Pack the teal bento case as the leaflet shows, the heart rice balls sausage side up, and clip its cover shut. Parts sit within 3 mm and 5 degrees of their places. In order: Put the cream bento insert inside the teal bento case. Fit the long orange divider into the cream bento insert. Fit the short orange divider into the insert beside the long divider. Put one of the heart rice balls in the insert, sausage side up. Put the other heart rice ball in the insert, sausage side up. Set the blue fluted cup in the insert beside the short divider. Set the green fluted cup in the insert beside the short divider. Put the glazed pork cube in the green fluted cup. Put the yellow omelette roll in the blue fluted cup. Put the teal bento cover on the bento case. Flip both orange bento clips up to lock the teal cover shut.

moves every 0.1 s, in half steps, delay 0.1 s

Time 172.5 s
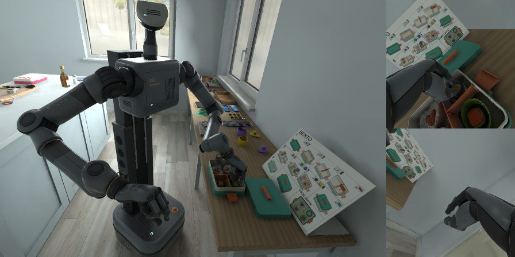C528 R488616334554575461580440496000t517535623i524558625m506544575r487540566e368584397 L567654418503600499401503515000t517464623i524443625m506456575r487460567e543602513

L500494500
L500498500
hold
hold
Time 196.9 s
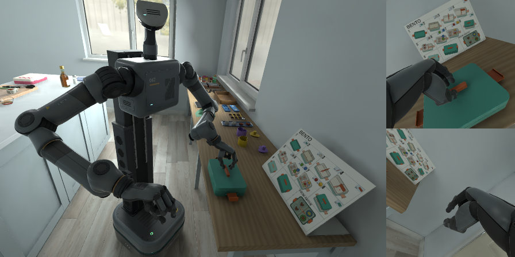C528 R491617336555576464580441497007t517530624i525563625m506544575r487540566e370583394 L556645432508597478400507495018t518469622i525434624m506434623r487458557e538604531

R552506538496490502500t500482500i502518500 L503456524496504489500t499521501i502482500m500481501r500501506e512484526
R552506538493492502500t500481500i502518500 L503466532495506485500t499521501i502481501m500481501r500501505e505482542
R551504539490492502500t500481500i502517500 L505478539492506482500t500519500i502482500m500481500r500501504e500478551
R551504539489492501500t500485500i501514500 L505486539492506479500t500518500i502482500m500482500
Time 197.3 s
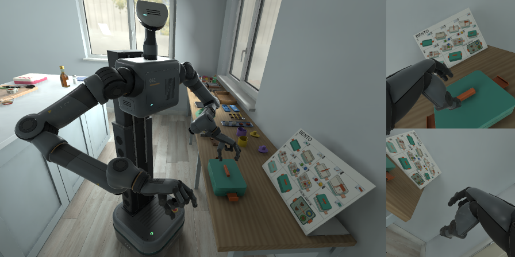C528 R504619345555576465582443505044t517505624i527588625m506544575r487540566e374584388 L557635437516595475401516498067t517494624i527411625m506411625r487460565e540601536

R549506538489494501500t500485498i501511499 L505492539492506479500t500515498i501486498m500485500r500500501
R550504537487494502500i501509499 L505496539493506481500i501492499
R550504537490492502500 L507500541493506481500
R550506537490492502500 L507500543493506478500i500499500
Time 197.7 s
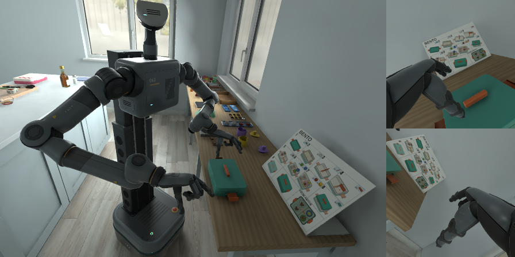C528 R515620353556573461582444514069t517488622i529604624m506544575r487540566e381587384 L559633445529590468405531501096t516511622i529394623m506393625r487460566e539596548

R550506537495492503500i500501500 L507502546494506479500e496462550
R549506538499490504500 L506502548496506480500e497458546
R549508535502488504500 L507506549497508482500
R550508534506488505500 L509508550500508482500
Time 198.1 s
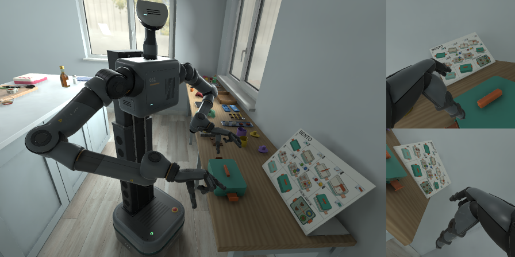C528 R526621362557573463582447522071t517487622i529605624m506544575r487540566e390587376 L560633455541584463411545504096t516512622i529394623m506393625r487460566e538588558

R550508534512488505500 L510512549500506482500
R549510532516486506500 L509518548499506483500
R547512531519484506500 L505530542500506484500
R544510528522484506500 L505536534501504487500
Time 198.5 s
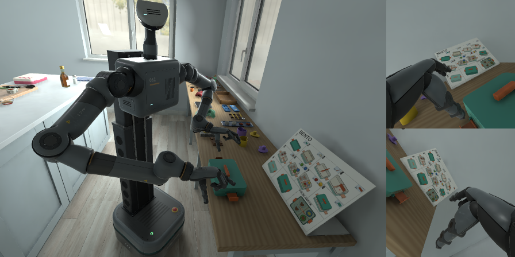C528 R535623368557577473582448525070t517487622i529604624m506544575r487540566e401585368 L563636465549578461417556508096t516512622i529394623m506393625r487460566e536580566

R541510529522484506500 L506538521499502492500
R540510524522484506500 L502538513500502494500
R538510523523484504500 L500524506e502508494
R537510522523486504500 L500508500
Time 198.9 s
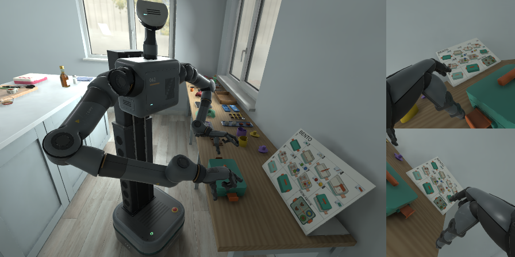C528 R545626376555583495581448526070t517487622i529604624m506544575r487540566e413581363 L563644470554574460422562510096t516512622i529394623m506393625r487460566e534580568

R534510522523486504500 L501500499
R534510522524486503500
R535512523524486503500
R538512523523484501500
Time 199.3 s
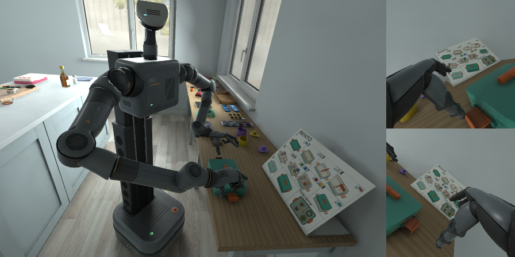C528 R553629381552584515580445525070t517487622i529604624m506544575r487540566e423580360 L564644470554574460422562510096t516512622i529394623m506393625r487460566e535581567

R540512524523484501500
R540516524523486501500
R543520527523486501500
R544524528520486499500e563528526
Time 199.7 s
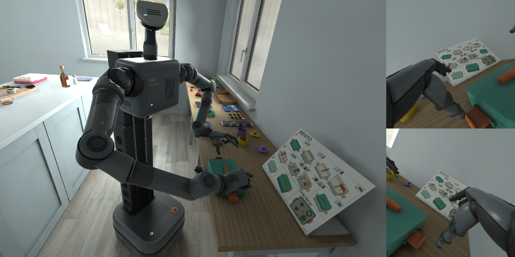C528 R561632387548580535578442525070t517487622i529604624m506544575r487540566e435582361 L564644470554574460422562510096t516512622i529394623m506393625r487460566e535581567

R543530527517488496500
R537538525513490498500
R525542517508492499500
R512540511
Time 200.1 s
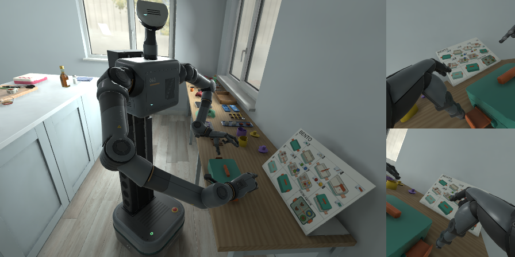C528 R570639393545575549575438525070t517487622i529604624m506544575r487540566e449588367 L564644470554574460422562510096t516512622i529394623m506393625r487460566e535581567

R504524504501500499500
R500510500
hold
hold
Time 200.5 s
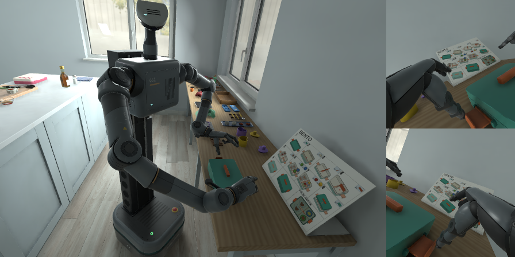C528 R571643394546574550574437524070t517487622i529604624m506544575r487540566e453591371 L564644470554574460422562510096t516512622i529394623m506393625r487460566e535581567

hold
hold
hold
hold
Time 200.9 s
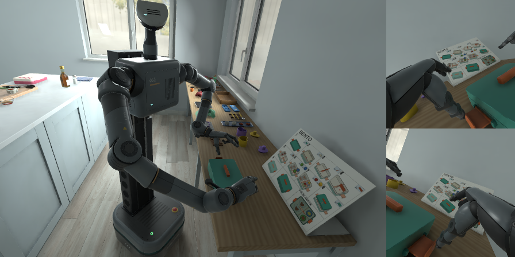C528 R571643394546574550574437524070t517487622i529604624m506544575r487540566e453591371 L564644470554574460422562510096t516512622i529394623m506393625r487460566e535581567

hold
hold
hold
hold
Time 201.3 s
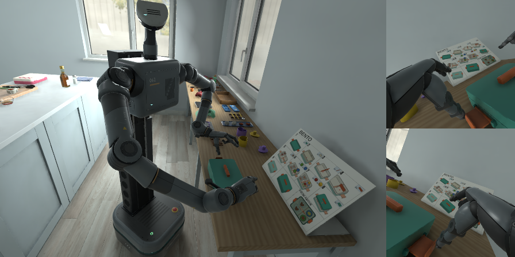C528 R571643394546574550574437524070t517487622i529604624m506544575r487540566e453591371 L564644470554574460422562510096t516512622i529394623m506393625r487460566e535581567

hold
hold
hold
hold
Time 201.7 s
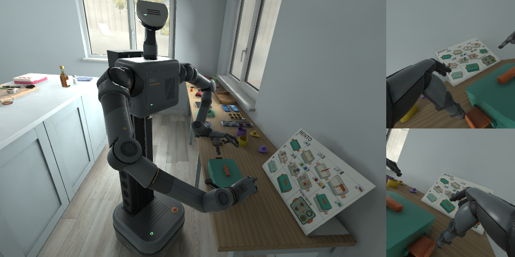C528 R571643394546574550574437524070t517487622i529604624m506544575r487540566e453591371 L564644470554574460422562510096t516512622i529394623m506393625r487460566e535581567

hold
hold
hold
hold
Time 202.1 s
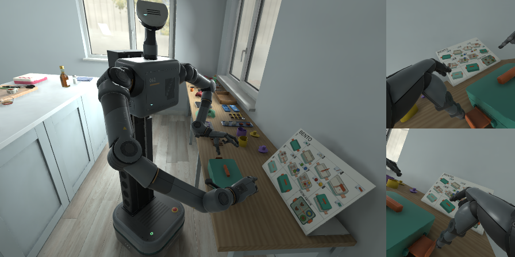C528 R571643394546574550574437524070t517487622i529604624m506544575r487540566e453591371 L564644470554574460422562510096t516512622i529394623m506393625r487460566e535581567

hold
hold
hold
hold
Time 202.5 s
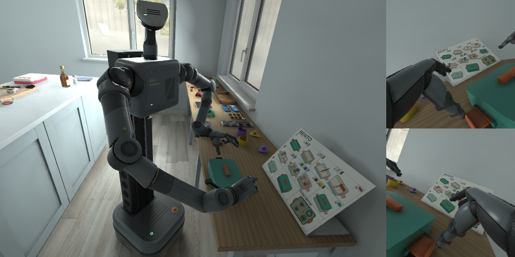C528 R571643394546574550574437524070t517487622i529604624m506544575r487540566e453591371 L564644470554574460422562510096t516512622i529394623m506393625r487460566e535581567

hold
hold
hold
hold
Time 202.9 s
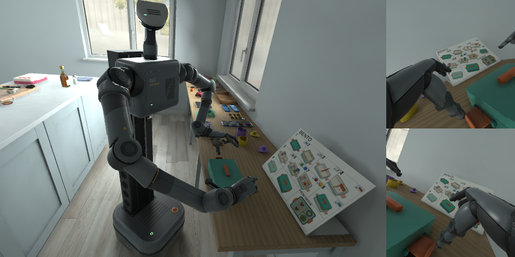C528 R571643394546574550574437524070t517487622i529604624m506544575r487540566e453591371 L564644470554574460422562510096t516512622i529394623m506393625r487460566e535581567

hold
hold
hold
hold
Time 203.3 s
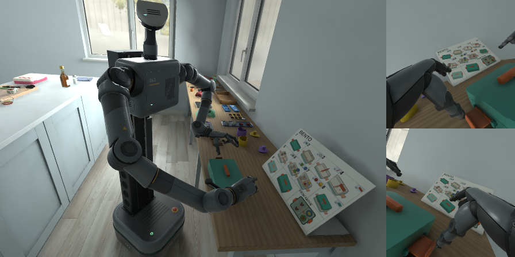C528 R571643394546574550574437524070t517487622i529604624m506544575r487540566e453591371 L564644470554574460422562510096t516512622i529394623m506393625r487460566e535581567

hold
R499516501 L501518501
R499532501497500500500 L501534501501498501500
R499538501 L500540500
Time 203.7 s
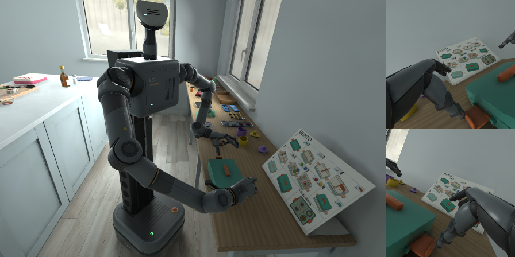C528 R571645394546574550574437524070t517487622i529604624m506544575r487540566e453591372 L564646470554574460422562510096t516512622i529394623m506393625r487460566e535581567

R500536500 L500536500
R499526504499500499500 L500524497503500497500
R498510509497500497500 L498510493504500498500
R496492507496500499500 L499492492504500498500
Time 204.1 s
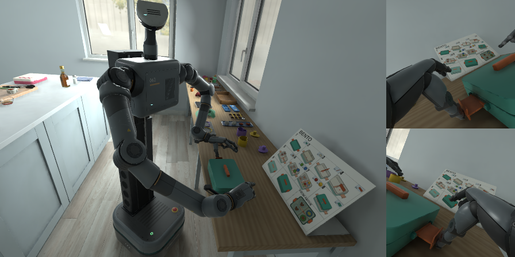C528 R571652395546574549574437526070t516487622i529604624m506544575r487540566e455595375 L564653470555575462422562511096t516512622i529394623m506393625r487460566e533586565

R496480507496500499500 L499478492504500498500t501501500
R498472511496500496500t503500501 L501472490504500498500t503500500
R497472516494500495500 L500470484505500497500
R496472520494500495500 L499472480508500497500t505499501
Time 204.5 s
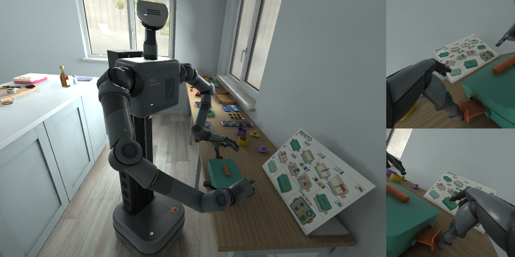C528 R570648396548575546572437528071t514486621i529604624m506544575r487540566e452594373 L564649468555576465423562513096t514514621i529394623m506393625r487460566e534586565

R494476524491500495500t505502502 L498474475510498495500t506498501e510508485
R495482530490500494500t506502502 L500480470512498495500t507498501
R495488533490502494500t507502501 L501486466512500495500t508497501
R496496534494502495500 L503492463t509498501
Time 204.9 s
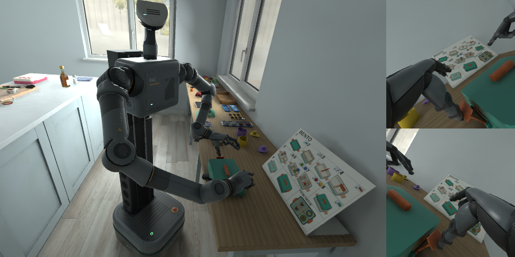C528 R570643400550576540570437533071t514487622i529604624m506544575r487540566e448592371 L564645465557577471425563519096t513513621i529394623m506393625r487460566e536586562

R499504534t506500501 L505502464501498499500
R498504538 L505502464t508499500
R497504543t510504502 L505500461t512497501
R496506544t514506503 L505500459t516496502
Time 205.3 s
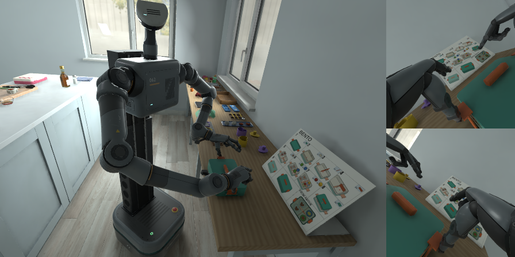C528 R569642405552577536568437536074t510483620i529604624m506544575r487540566e446594371 L564644459558578475425562523096t509514620i529394623m506393625r487460566e536590558

R496506544t517509505 L506500457t518494503
R497506540t520511506 L506500463t522492504
R499506531t524513507 L505498473t527491505
R501506511t529516509 L504498493487494497500t531491506
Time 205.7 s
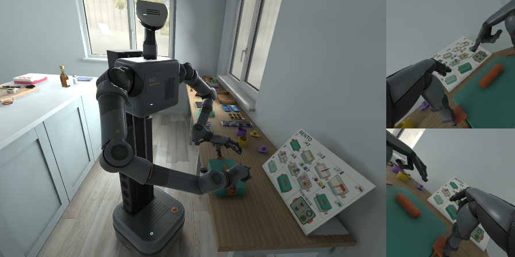C528 R569642408552578535568438539078t500480616i529604624m506544575r487540566e446594371 L564644456557579477425561526096t498516617i529394623m506393625r487460566e537592556

R504504493t530517509 L504498511
R505504470t527518508 L501498533e496484520
R506504457t525517506 L497498548t524492504
R506502457 L496500547t519494502
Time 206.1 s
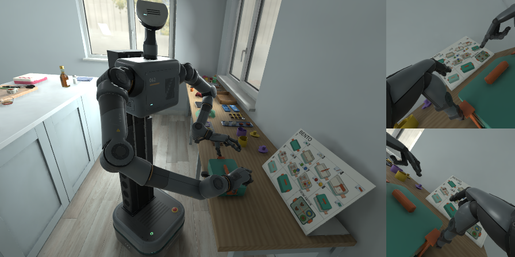C528 R569642402552577537568437537068t521490623i529604624m506544575r487540566e447593370 L564644462558578474426563524096t519512622i529394623m506393625r487460566e537588559

R505498464 L495498539t510497500
R500498479t501502501 L497498524t495502500
R501498493t491491498 Lt490505499
R501500499500500500500t488488497 Lt488505499
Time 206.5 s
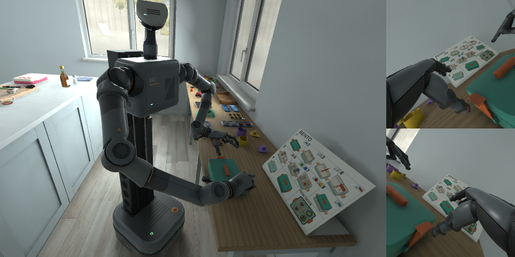C528 R570642396552576538568436535058t532499625i529604624m506544575r487540566e448592370 L563643469559577473426564520096t528509623i529394623m506393625r487460566e535584564

R500500497t487490497 Lt491503499
Rt491494498
hold
hold
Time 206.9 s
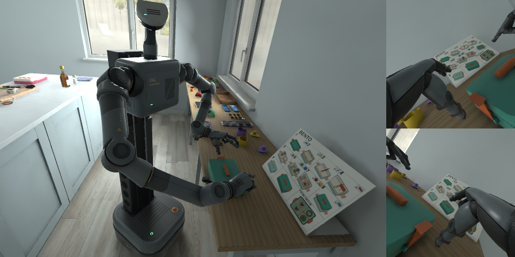C528 R570642396552576538568436535069t519488622i529604624m506544575r487540566e448592370 L563643468559577474426564520096t518513622i529394623m506393625r487460566e535584564

R501478499 L500480503
R498456496 L497456503
R490434491 L488436508
R477424487 L475424510e505462518
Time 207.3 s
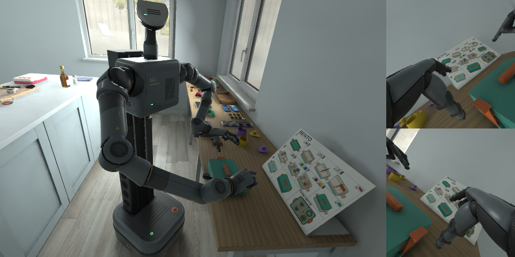C528 R570636395552577538568436535071t517487622i529604624m506544575r487540566e447590368 L563637469558577474426564520096t517513622i529394623m506393625r487460566e536581566

R464420484 L461420511e504466517
R456426480 L454424510e500474516
R462444483 L460442510
R472462489 L472462507
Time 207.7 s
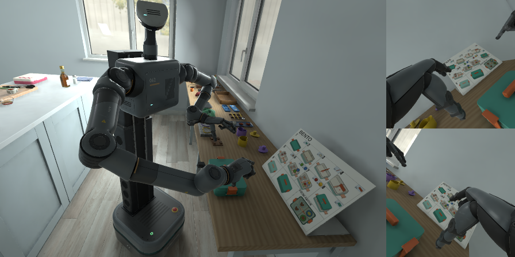C528 R563621392552577538569436535071t517487622i529604624m506544575r487540566e438580360 L556623471558577474426564520096t517513622i529394623m506393625r487460566e536574570

R488480495 L488482505
R497494497 L497494500
R500500500
hold
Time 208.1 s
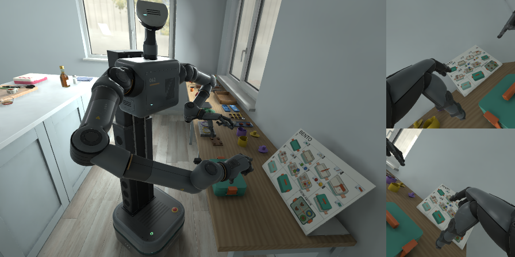C528 R559616390552577538569436535071t517487622i529604624m506544575r487540566e434576358 L552617472559577474426564520096t517513622i529394623m506393625r487460566e535573571

hold
hold
hold
hold
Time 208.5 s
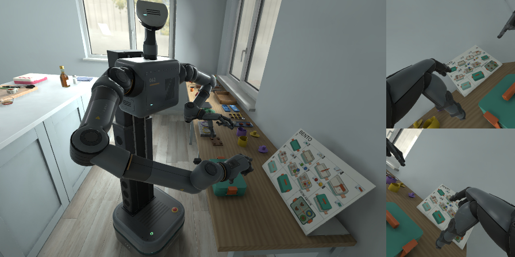C528 R559616390552576538568436535071t517487622i529604624m506544575r487540566e434576358 L552617472559577474426564520096t517513622i529394623m506393625r487460566e535573571

hold
hold
hold
hold
